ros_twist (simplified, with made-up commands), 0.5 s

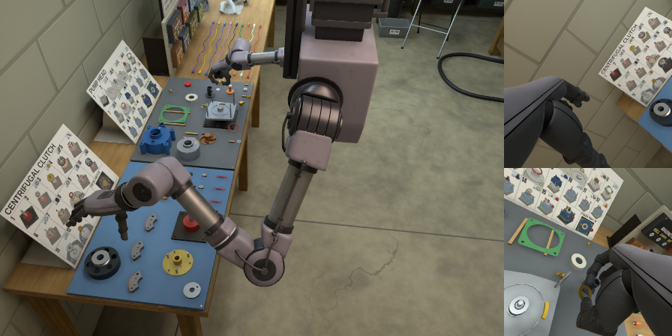R 430 -628 133, 0 -1 -100, 93 -38 0, 9, tips 16 29 108, 22 62 109, 5 44 65, -12 42 57, -28 39 53. L 523 386 388, 26 20 -94, -95 24 -21, 96, tips 15 12 123, 26 -105 124, 5 -106 125, -16 -106 122, -40 -102 103. Base. Camera 83 973 1213, 9 -71 -70, -99 -13 0

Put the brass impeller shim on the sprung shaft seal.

right_twist: {linear: {x: -0.014, y: 0.139, z: -0.061}, angular: {x: 0.01, y: -0.01, z: 0.68}}
right_gripper: {position: 0.000}
right_thumb: {thumb_x: 0.000, thumb_y: 0.000, thumb_z: 0.000}
right_index: {index_x: 0.000, index_y: 0.000, index_z: 0.000}
right_middle: {middle_x: 0.000, middle_y: 0.000, middle_z: 0.000}
right_ring: {ring_x: 0.000, ring_y: 0.000, ring_z: 0.000}
right_little: {little_x: 0.000, little_y: 0.000, little_z: 0.000}
left_twist: {linear: {x: 0.000, y: 0.000, z: 0.000}, angular: {x: 0.00, y: 0.00, z: 0.00}}
left_gripper: {position: 0.096}
left_thumb: {thumb_x: 0.000, thumb_y: 0.000, thumb_z: 0.000}
left_index: {index_x: 0.000, index_y: 0.000, index_z: 0.000}
left_middle: {middle_x: 0.000, middle_y: 0.000, middle_z: 0.000}
left_ring: {ring_x: 0.000, ring_y: 0.000, ring_z: 0.000}
left_little: {little_x: 0.000, little_y: 0.000, little_z: 0.000}
cmd_vel: {linear: {x: 0.000, y: 0.000}, angular: {z: 0.000}}
